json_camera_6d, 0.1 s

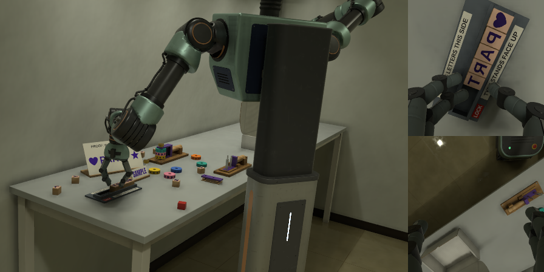R 420 -222 1970, -8 97 22, -90 3 -44, 126, tips 0 -75 146, 12 74 147, -12 74 147. L -318 163 1583, -12 96 26, 97 17 -19, 30, tips 0 25 145, 12 -27 147, -12 -17 145. Base. Camera 1346, 8 -97 -22
{"right": {"position": [0.420, -0.222, 1.970], "rotation": [0.438, 0.234, -0.868, -0.895, 0.027, -0.444], "gripper": 0.126, "thumb": [0.000, -0.075, 0.146], "index": [0.012, 0.074, 0.147], "middle": [-0.012, 0.074, 0.147]}, "left": {"position": [-0.318, 0.163, 1.583], "rotation": [0.227, -0.226, 0.947, 0.967, 0.170, -0.191], "gripper": 0.030, "thumb": [0.000, 0.025, 0.145], "index": [0.012, -0.027, 0.147], "middle": [-0.012, -0.017, 0.145]}, "base": [0.000, 0.000, 0.000]}

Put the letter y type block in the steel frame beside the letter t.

{"right": {"position": [0.420, -0.222, 1.970], "rotation": [0.438, 0.235, -0.868, -0.895, 0.027, -0.444], "gripper": 0.126, "thumb": [0.000, -0.075, 0.146], "index": [0.012, 0.074, 0.147], "middle": [-0.012, 0.074, 0.147]}, "left": {"position": [-0.331, 0.132, 1.584], "rotation": [0.152, -0.234, 0.960, 0.982, 0.146, -0.120], "gripper": 0.037, "thumb": [0.000, 0.028, 0.145], "index": [0.012, -0.027, 0.147], "middle": [-0.012, -0.026, 0.146]}, "base": [0.000, 0.000, 0.000]}
